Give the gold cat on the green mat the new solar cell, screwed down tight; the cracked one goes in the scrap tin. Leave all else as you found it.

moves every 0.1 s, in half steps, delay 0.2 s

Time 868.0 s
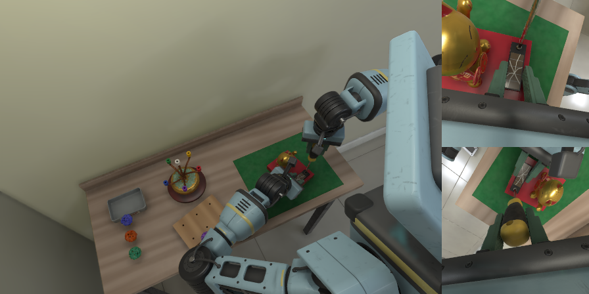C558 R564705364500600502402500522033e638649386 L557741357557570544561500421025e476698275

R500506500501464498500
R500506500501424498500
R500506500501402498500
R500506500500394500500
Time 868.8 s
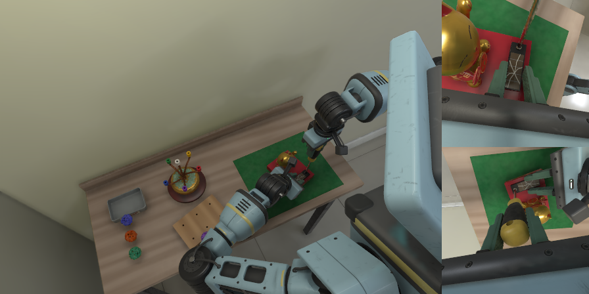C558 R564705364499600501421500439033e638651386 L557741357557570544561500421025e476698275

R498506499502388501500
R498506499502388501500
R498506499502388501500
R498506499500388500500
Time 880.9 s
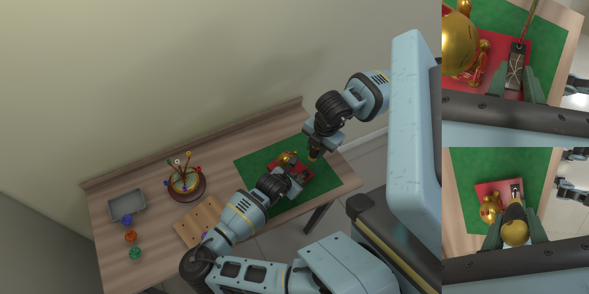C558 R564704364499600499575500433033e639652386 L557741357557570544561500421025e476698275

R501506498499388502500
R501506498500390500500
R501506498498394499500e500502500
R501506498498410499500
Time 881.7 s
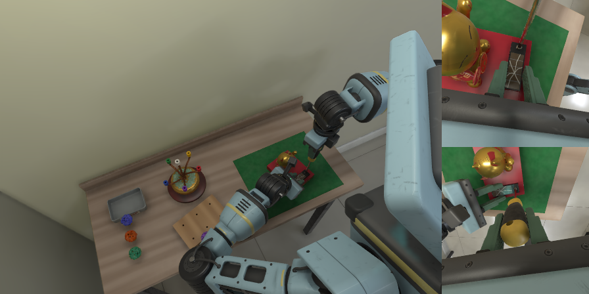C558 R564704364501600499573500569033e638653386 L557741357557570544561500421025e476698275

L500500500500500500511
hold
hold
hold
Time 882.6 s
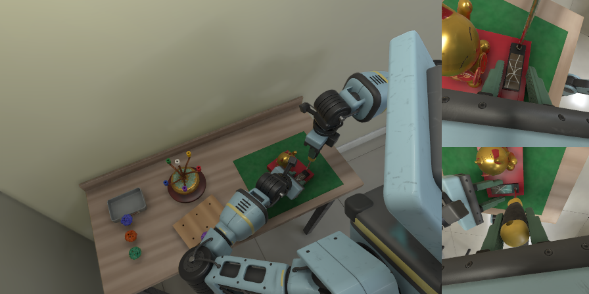C558 R564703364502600498569500572033e638653386 L557739358557570544561500421036e475698276

R523440575 L520496514503470499500
R525444580 L520500516503468499500
R527448581 L518500515503468497500
R527452576e527458497 L518500513503470497500e519526505
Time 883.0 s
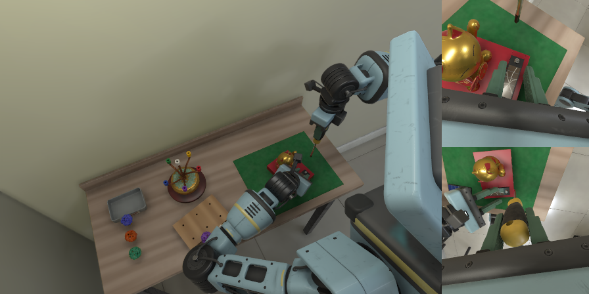C558 R568690375501600498569501572033e643647387 L560735360548569554574500433028e478702277

R520462561e521458495 L514500509503476499500e527530514
R512470543 L511498506500484500500
R507490522500498500500
R502492507 L501496503502498501500
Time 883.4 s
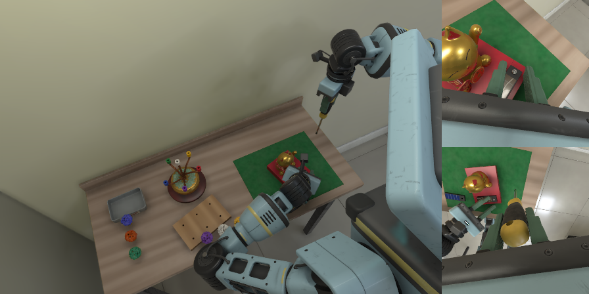C558 R573679392501600498569501572033e648639386 L564735363536567565587500451028e484710280

L500502500
L500502500500500500500
hold
hold
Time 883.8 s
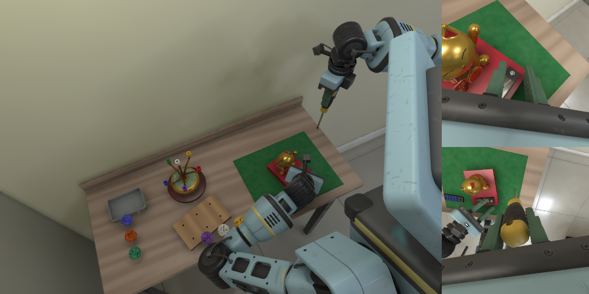C558 R574678394501600498569501573033e649639386 L564735363534567566589500454028e486712281

L502510505
L505518510
L503522508
L501518503
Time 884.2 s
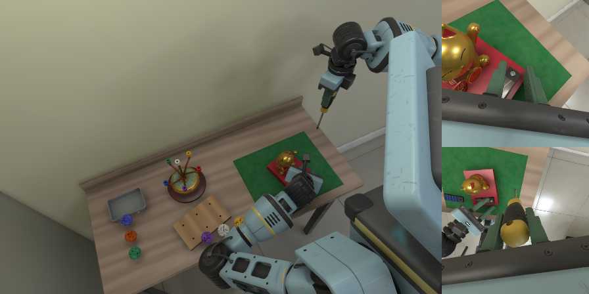C558 R574678394501600498569501573033e649639386 L565736364534567566589500454028e486713281

L500512500
hold
L500500500
L500500500500500500479
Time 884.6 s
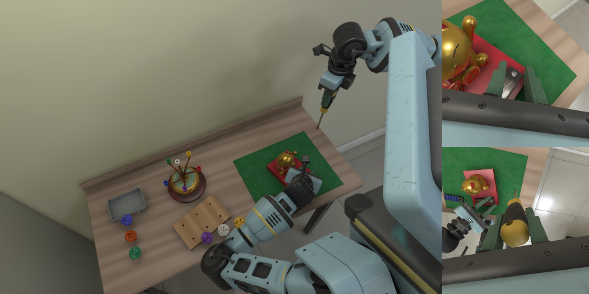C558 R574678394501600498569501573033e649639386 L565740365534567566589500454028e488714280

hold
L500500500
hold
L500500500500500500497
hold
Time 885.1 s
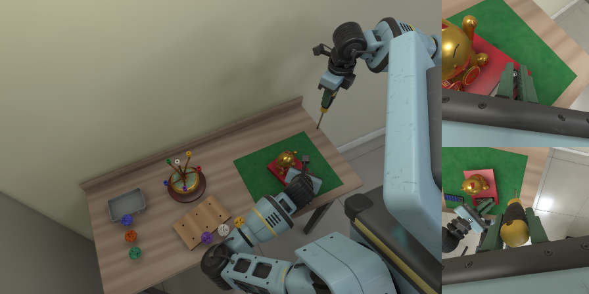C558 R574678394501600498569501573033e649639386 L565739365534567566589500454008e488714280

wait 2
L500474500
L503450499497502501500
L510454495487508506500
L517472489478514513500
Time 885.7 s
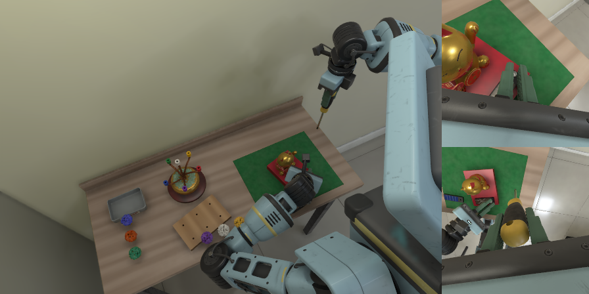C558 R574678394501600498569501573033e649639386 L565736365534567566589500454008e487714281

L519492488474516518500
L520506486472516517500
L518512486474518518500e517474558
L516514487474518518500
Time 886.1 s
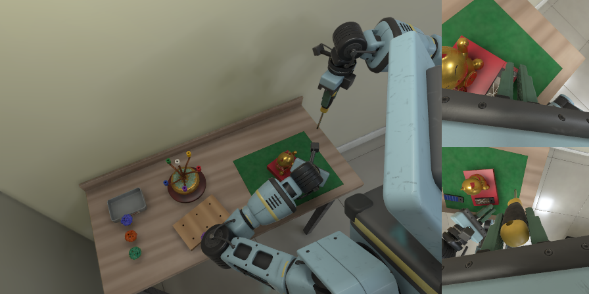C558 R574678394501600498569501573033e649639386 L568731363533580550583501445008e488708293

L516514487475516520500
L518514487475516520500
L516512487477518521500
L516510487479518522500
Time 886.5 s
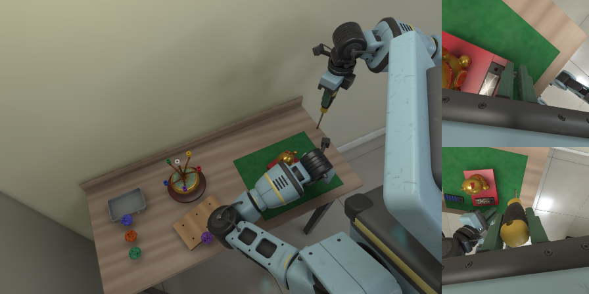C558 R574678394501600498569501573033e649639386 L572734359525592530575500434008e493704305

L514512486478516524500
L515512489478516524500
L515512489480518524500e540472547
L513514488483516523500e537460548
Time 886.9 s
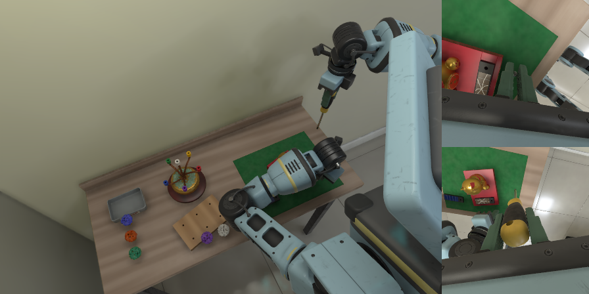C558 R574678394501600498569501573033e649639386 L575737357512599511566500425008e501700316

L511522489483514523500e534460545
L510528491486514520500e537468538
L508532497491510512500e524486520
R500498500 L504532500
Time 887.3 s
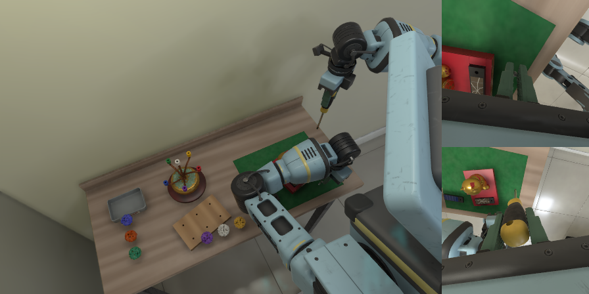C558 R574678394501600498569501573033e649639386 L578741354494600496556500417008e510693326

L502530501500500500500
L501522503
L502512501
L502506501500500500497
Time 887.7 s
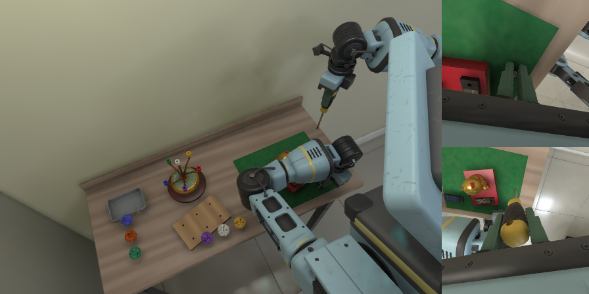C558 R574678394501600498569501573033e649639386 L579747354491599494553500415008e513692328

hold
hold
hold
hold
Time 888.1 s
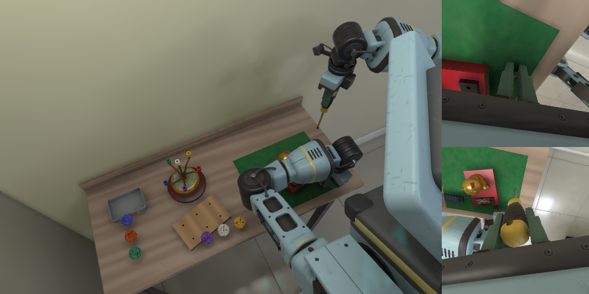C558 R574678394501600498569501573033e649639386 L580748354490599494553500415008e514693328

L500500500500500500500
hold
hold
hold
L500500500500500500510
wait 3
L500492500
